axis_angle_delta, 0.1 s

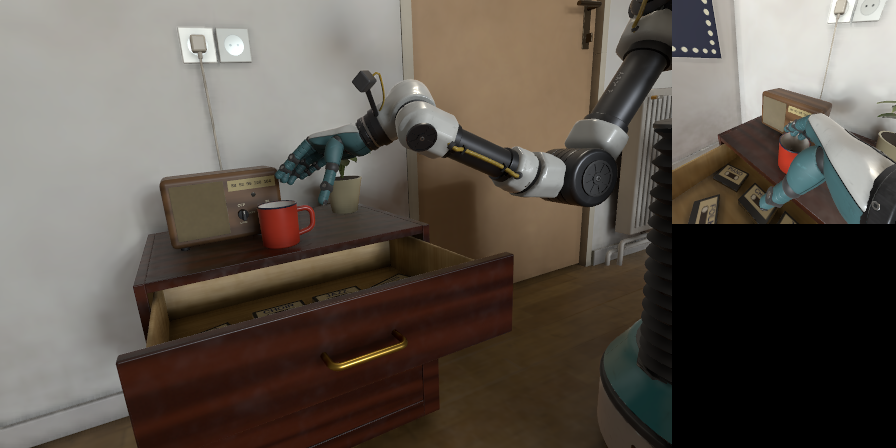R 779 -294 254, 62 5 -78, 46 -83 31, 96, tips 15 -12 123, 21 105 124, 4 106 125, -13 106 122, -28 104 102. Camera 868 351 337, -21 -95 -24, -97 24 -9

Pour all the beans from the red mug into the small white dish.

position: -0.2 -2.0 0.2; rotation: 0.50 -0.25 -0.83 9.7; thumb: 0.0 0.1 0.1; index: 0.0 0.0 0.0; middle: 0.0 0.0 0.0; ring: 0.0 0.0 0.0
